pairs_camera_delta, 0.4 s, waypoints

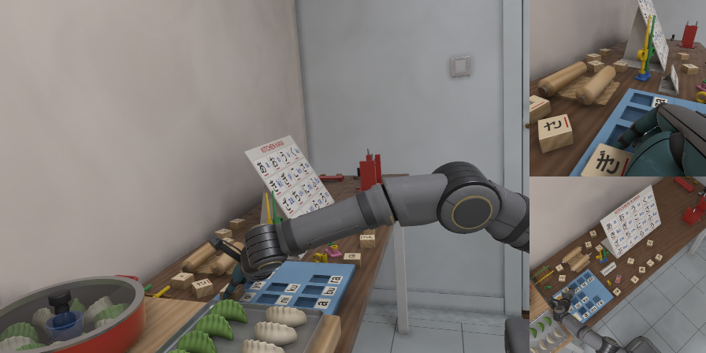R -65 229 875, -52 76 39, 38 -20 90, 22, tips 12 14 104, 12 60 106, 5 38 53. Base. Camera 404, -10 -98 -18

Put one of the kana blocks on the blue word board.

position x=+0 y=+0 z=+0 grip=+2 thumb thumb_x=+0 thumb_y=-1 thumb_z=+0 index index_x=+0 index_y=+1 index_z=+0 middle middle_x=+0 middle_y=+0 middle_z=+0 | base forward=+0 left=+0 turn_left=+0.0
